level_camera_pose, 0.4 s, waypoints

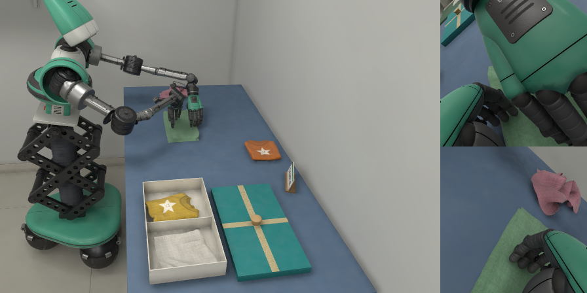R -187 970 1803, 1 100 -1, -21 1 98, 58, tips 15 10 125, 21 83 125, 4 83 125, -13 84 121, -27 86 109. L -88 972 1826, 0 100 -1, -22 1 98, 58, tips 15 -10 124, 21 -83 126, 4 -83 125, -13 -84 122, -27 -86 109. Base. Camera 990, 4 52 85, 100 -7 0
R453743701501600499479501598058t500500500i500500500m500500500r500500500l500500500 L478743707500600499478501598058t500500500i500500500m500500500r500500500l500500500 B500500500

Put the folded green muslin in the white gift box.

R453744701501600499479501598058l499500500 L478744706500600499478501598058i500499500
